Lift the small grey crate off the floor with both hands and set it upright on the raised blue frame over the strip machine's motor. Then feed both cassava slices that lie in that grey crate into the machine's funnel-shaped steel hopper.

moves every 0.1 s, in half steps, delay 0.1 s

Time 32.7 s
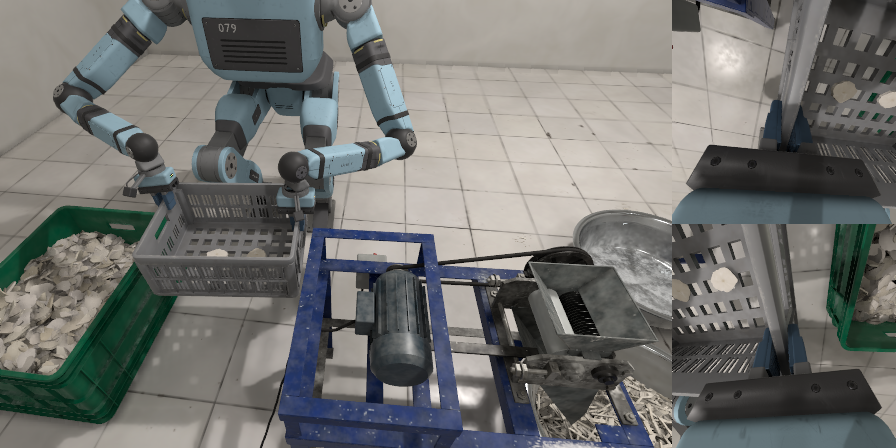C542 R377671458512598483401513503014e295623530 L473673437500599488400500504010e549650504

R509392482498500486500 L500396471495502502500e506456445
R513396482498502486500 L504396469495504502500e529430430
R516396481498502486500 L506396468e540410424
R518396480498502486500 L509398467495504502500e544400430
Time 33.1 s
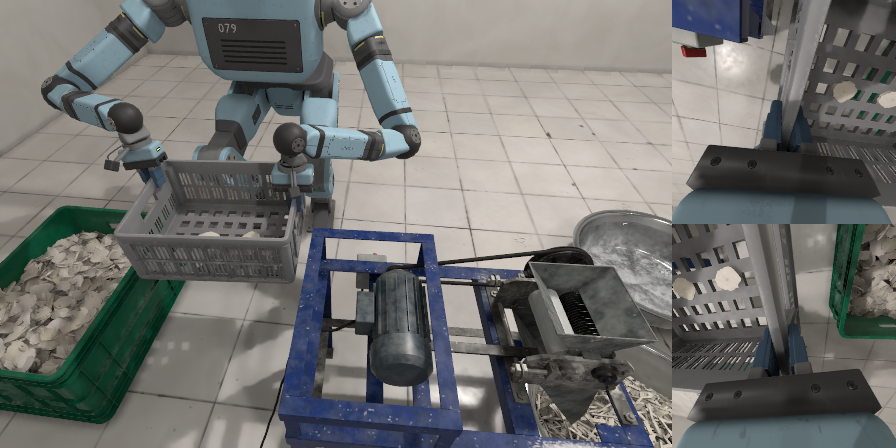C542 R378649454515597483401516505015e293616524 L474651431500599489400500506010e551640491

R523398475 L514400465e542394438
R529400472496500489500 L522402462493502501500e544390448
R537404469496502489500 L529406458493502501500e546386458
R549412461 L543414456495502502500e550386473
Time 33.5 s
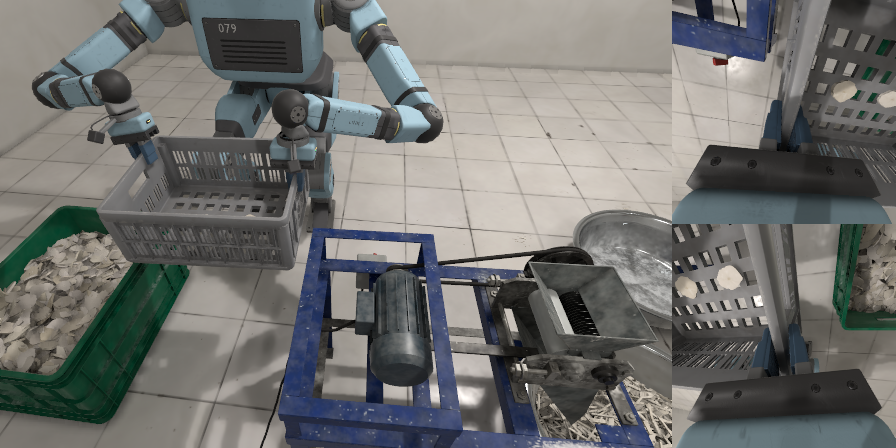C542 R382627449516597482402518507015e297610514 L477629424499599488400500509010e559616476

R560422453 L555424453e547408489
R573438448498498490500 L568440450e540442504
R578454446 L576456447e536468513
R585468443 L581472445e533476515
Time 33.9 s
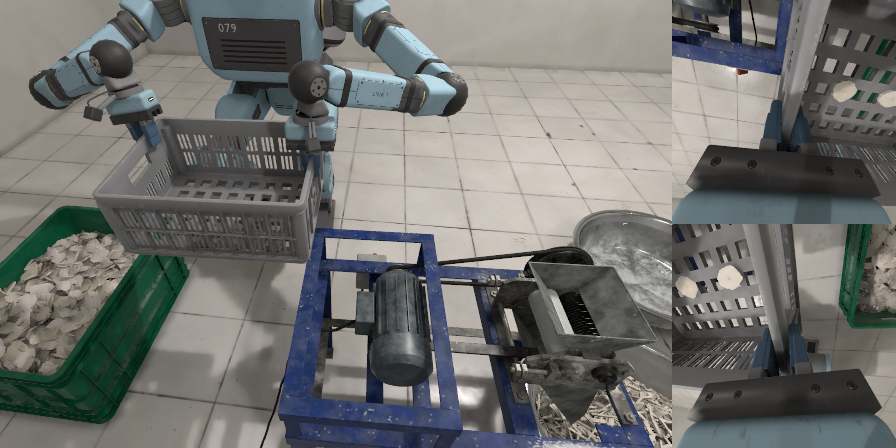C542 R395611439516597482402518508015e309603498 L489613413499599488400500509010e569596473

R589480442498498490500 L585482447495498502500
R591488443 L586490448
R590494445 L586496445
R590498445 L586500445
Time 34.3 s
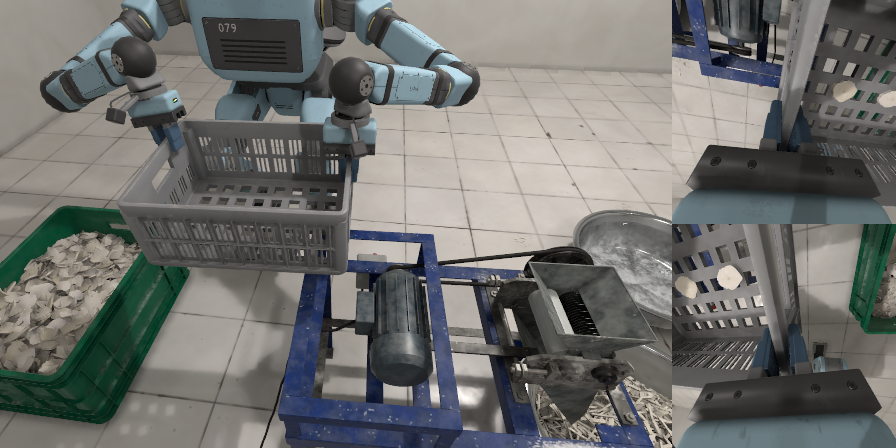C542 R413607426516597482402518507015e327599485 L508609401499599488400500509010e575592476

R590502445 L586504445
R591504443 L586508445
R590508445 L586510445
R591508448 L586512445
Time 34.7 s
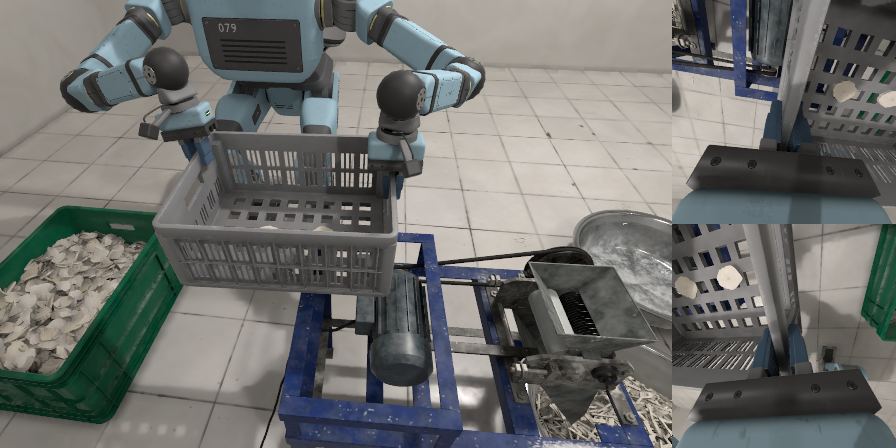C542 R433608414516597482402518507015e347595476 L528610389499599488400500508010e578590477

R588508449 L583512446e500488496
R582508452 L577510450
R577508454 L571510452
R571508458 L565510456
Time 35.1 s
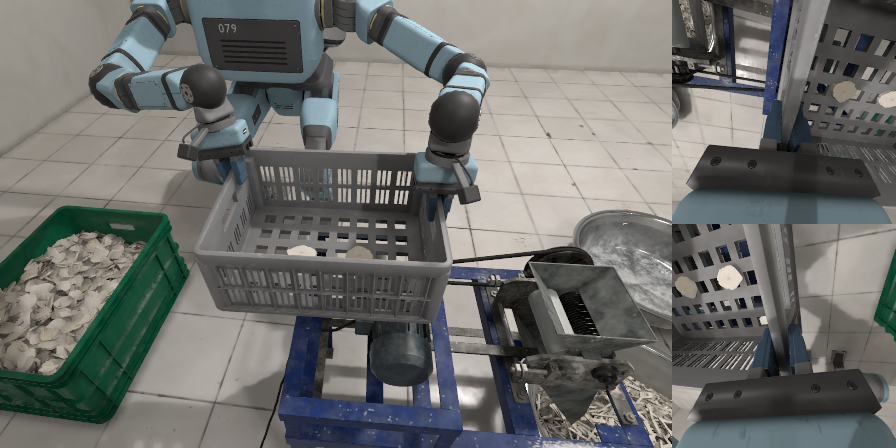C542 R452611402516597482402518507015e369590472 L547613377499599488400500509010e577587476

R564508462 L561512460
R557512469 L551516467
R548516474498500490500 L542520471
R534520480 L530524479497500501500
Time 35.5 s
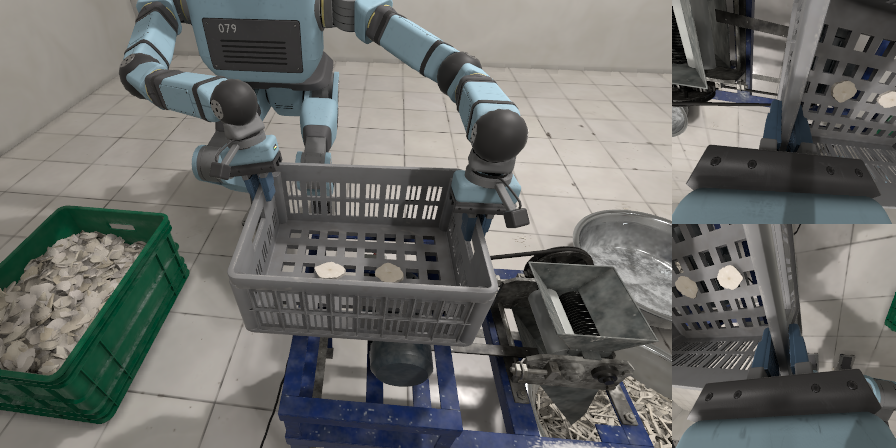C542 R466615393517597482402518507015e388584473 L561616368499599487400500509010e572585472

R524522487 L518524486
R512516493 L508518493
R505508498 L501512498
hold
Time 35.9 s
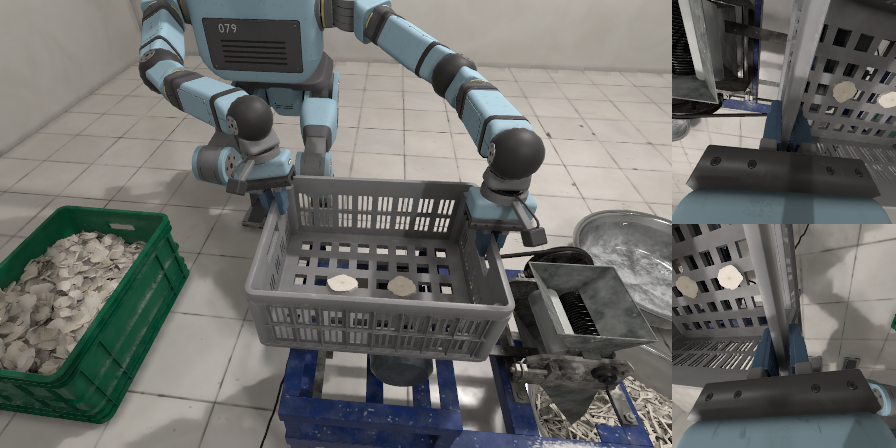C542 R471620390517597481402518507015e398583474 L566621364499599487400500509010e569586470

R502502501 L497504501
hold
hold
hold
Le501490498
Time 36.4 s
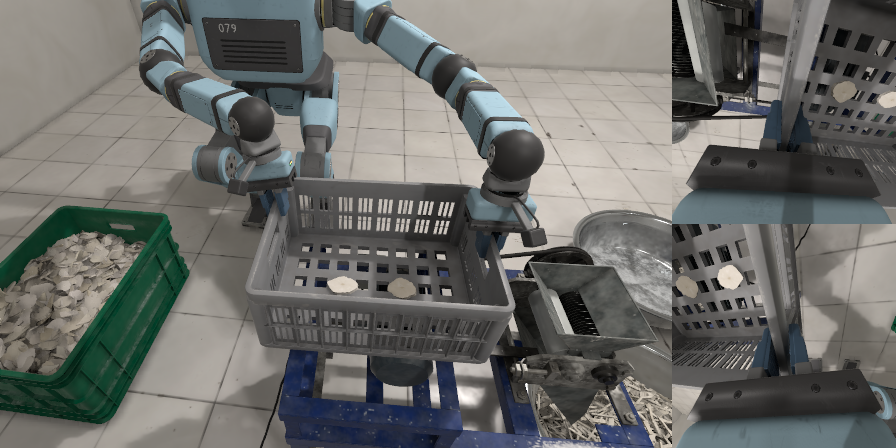C542 R471620390516597480402518507015e398583474 L566622364499599485400500509010e570586470

Le507474499
Le509466500
Le507464499
Le504468500
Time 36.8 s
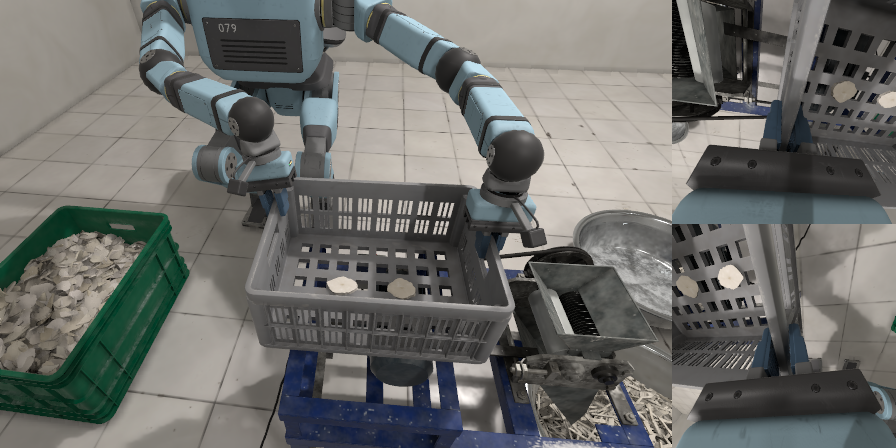C542 R471620390517597480402518507016e398583474 L566622364499599485400500509010e571582471

Le503468499
Le501462494
Le499462493
Le498464499
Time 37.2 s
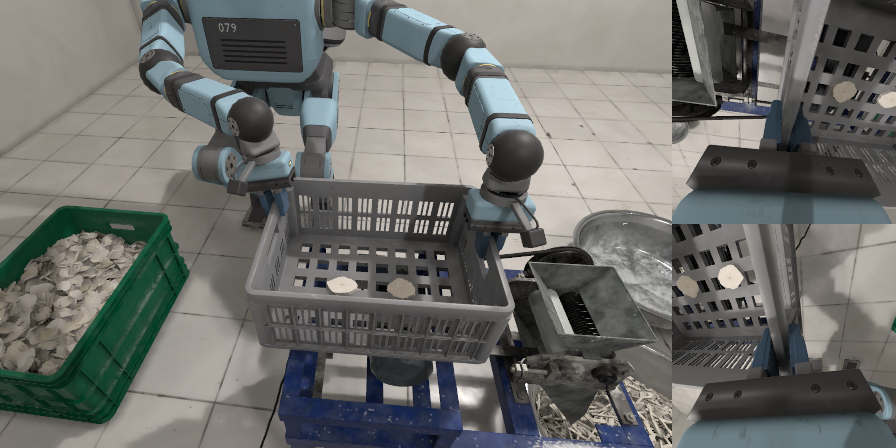C542 R471620390517596480402519507016e397583474 L566622364499599485400500509010e573574471

Le497464496
Le495466496
Re492506498 Le492468494
Le490470493
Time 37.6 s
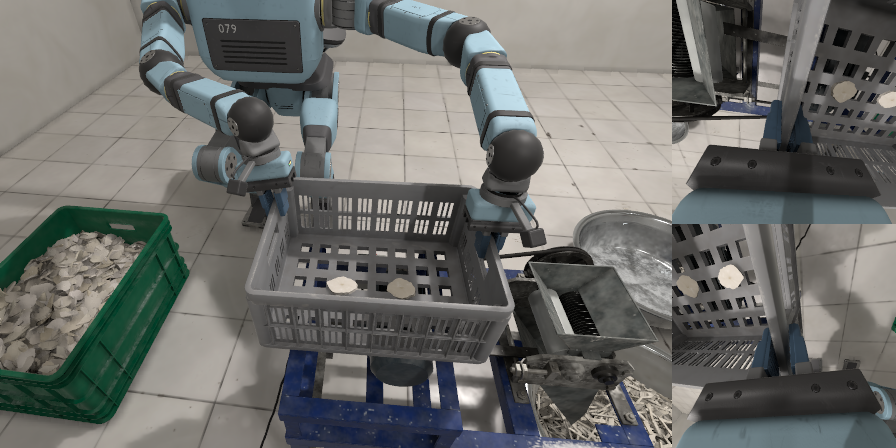C542 R471620390517596480402519507016e397583474 L566622364499599485400500509010e573567470

hold
hold
hold
R500496500500500500500
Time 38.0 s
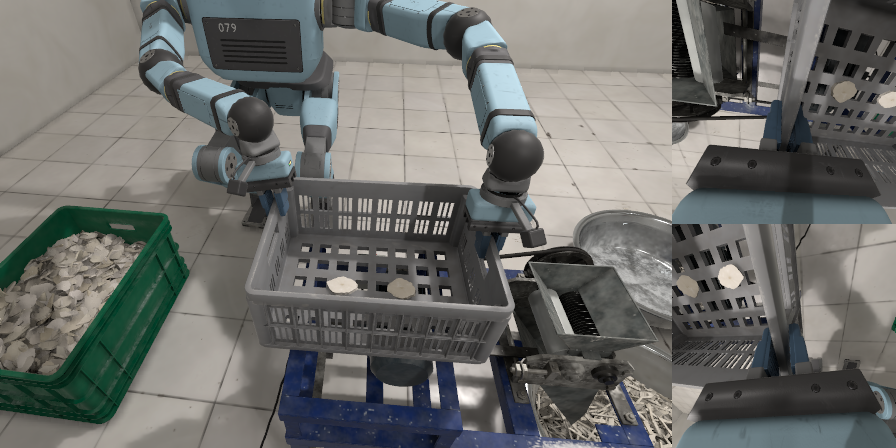C542 R471620390517596480402519507016e397583474 L566622364499599485400500509010e572563470

hold
hold
hold
R500496500500500500500
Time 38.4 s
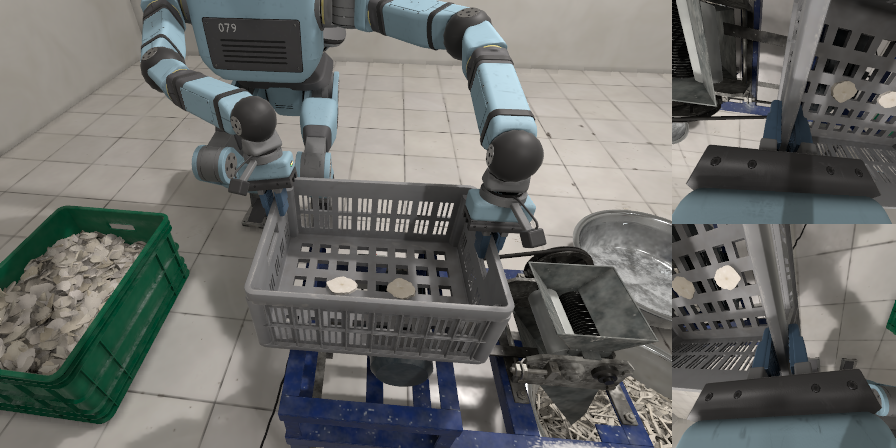C542 R471620390514597480401515508014e399582475 L566622364499599485400500509010e572563470

hold
hold
hold
R502500501499498493540 L500500500502500501540
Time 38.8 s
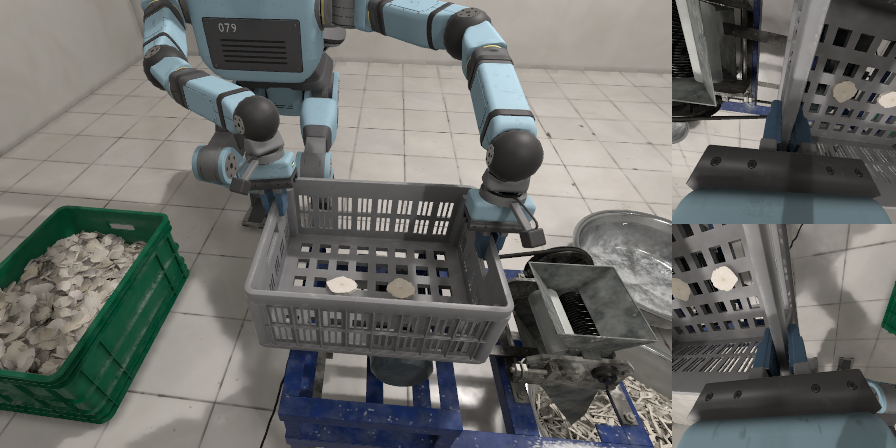C542 R471620390510598480401512508013e400581475 L566622364499599486400500509010e572563470

R502500501499498493540 L500500500502500501540
R503500499499498493540 L500500500502500501540
R499502497499498493528 L500500500500500500529
R498502499500500496500
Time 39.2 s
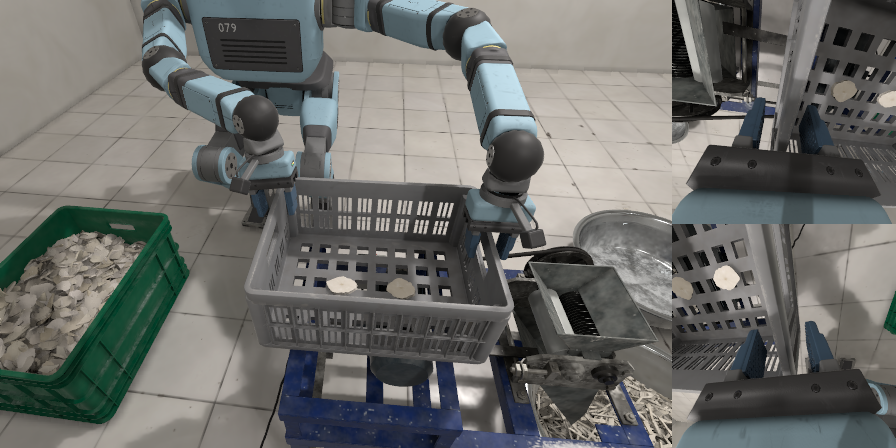C542 R471620390512597480401514508053e400581475 L566622364498599486400500510050e572563469

hold
hold
hold
R500494500 L500482500501504498500
R499486502 L497462501501508498517
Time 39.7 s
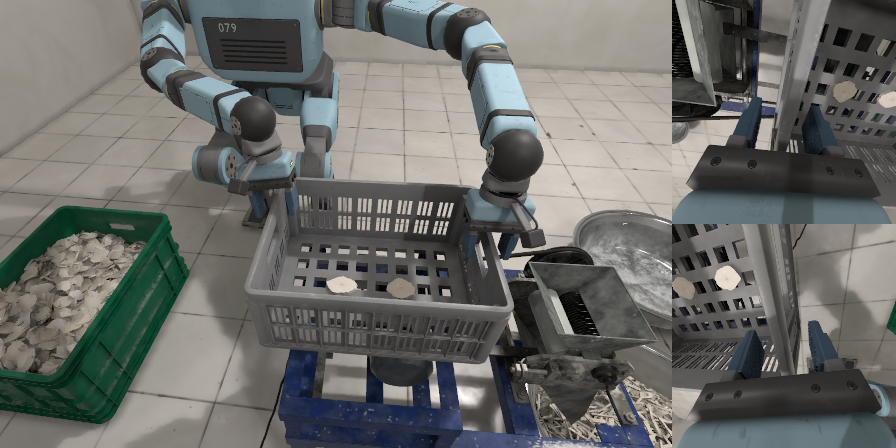C542 R471620390514597480402516508056e399582475 L566622364499599486400500510051e572563470

R497468507 L484436501501518498500
R493454510 L470420503504528497500
R490442511 L447422504503532495500e489462495
R489436515 L431438505503534495500e485460495
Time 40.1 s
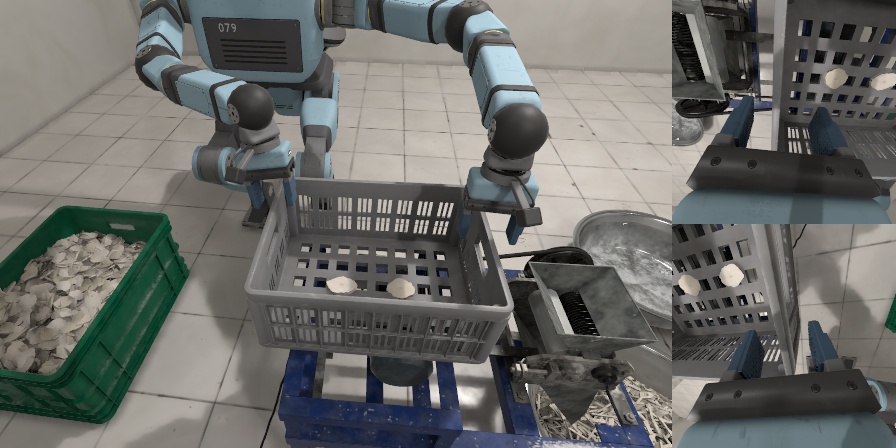C542 R470614392514597480402516508056e396580474 L562609364498599487403501523068e572558470

R485436522 L420456506504536495500
R476440528501500503500 L409470506504536495500
R469452538500502504500 L400486506502534496500
R461464546499502506500 L397496507502534496500e470490484
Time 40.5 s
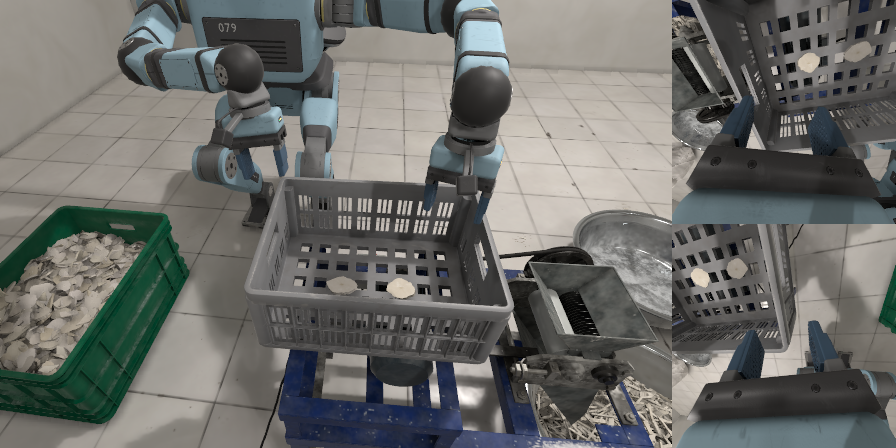C542 R466600396513597480401515508056e388576471 L544599366499599490413504549068e567551468

R456476550498502508500 L406508507504536497500e466494482
R453486553498502508500 L416518505504536497500e466504479
R454490556499502506500 L429532504504536497500e469512481
R454490556499504506500 L438538504504536497500e471514482
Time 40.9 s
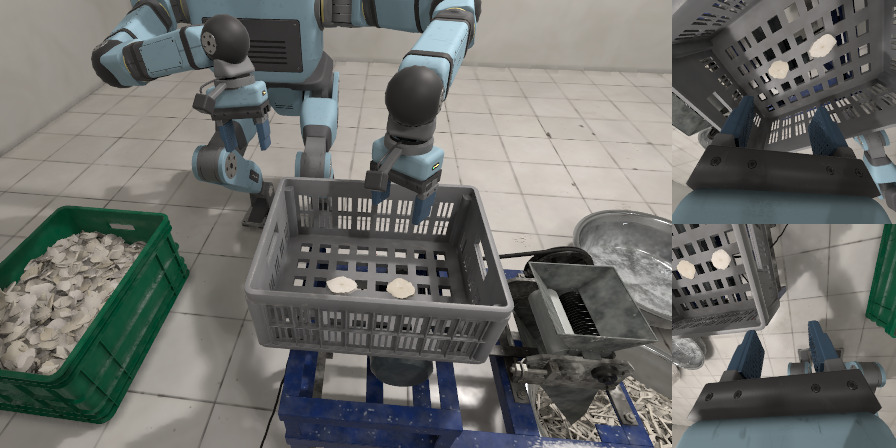C542 R457593407508597477401510509056e373577470 L523600367500600492429505571068e560551464

R452488555498504508500 L447544504504534497500
R453488553498502508500e437482503 L454550505503534499500
R456490550499502506500e429454504 L461556504503536499500
R460490547499502506500e440442505 L468558503504536497500
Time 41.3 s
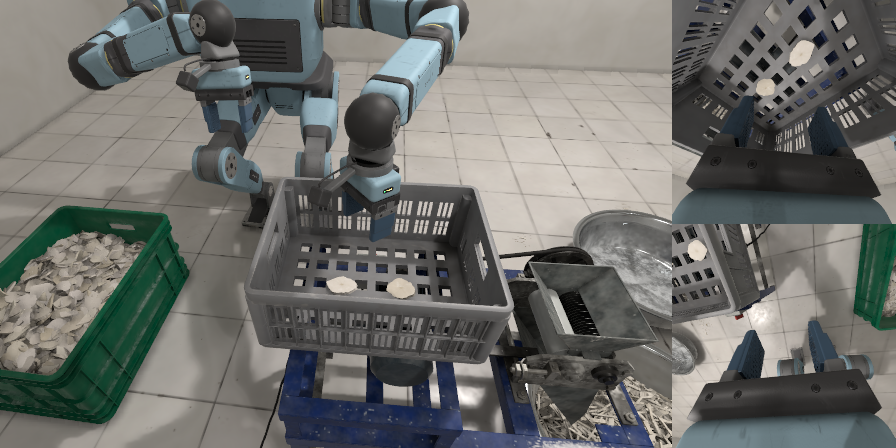C542 R447590420502597475401505511056e359577471 L511610368500600495451505587068e554555461

R465490541499502506500e451446506 L474560503504536497500
R472494531500502504500e464468505 L477564502503536499500
R482498520 L484570501503536499500
R490496513502500501500 L485568499503534499500
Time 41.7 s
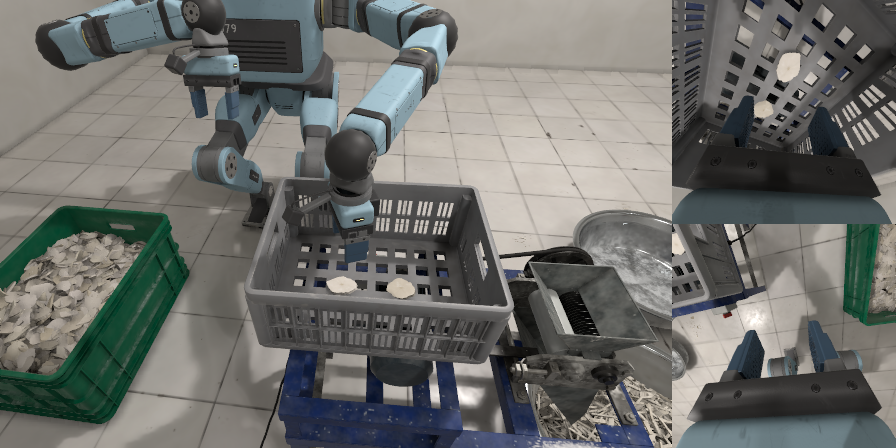C542 R439589429498596474401501513056e348567472 L505624369500600497478503598068e550562458

R494498508501500503500 L488564503503532499500
L493558501502528501500e486524496
L496544500502520501500
L496526500500512500500
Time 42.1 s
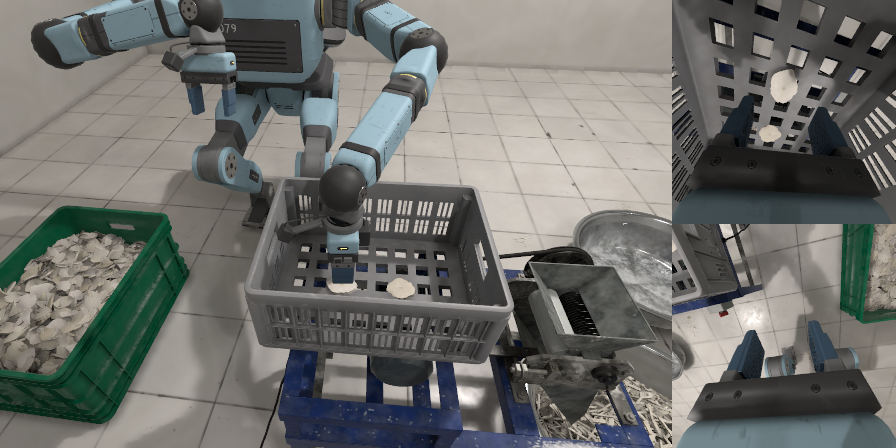C542 R437588431496597474401500513056e346566473 L502638369500600499503501600068e546569457

L497512501500506500500
hold
hold
L503504499500492500500
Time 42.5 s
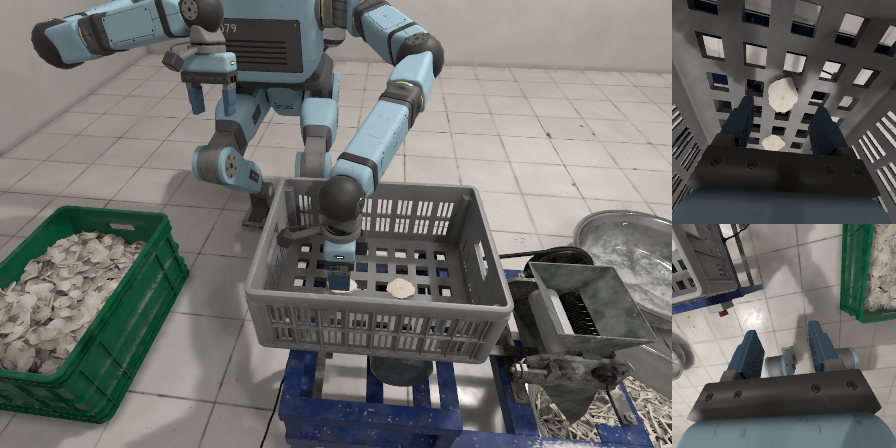C542 R437588431496597474401500513056e346566473 L502642369500600500509500600068e545571456

L507510499500482500500
L510520498500472500500
L510528498500468500500
L505536498500476500500
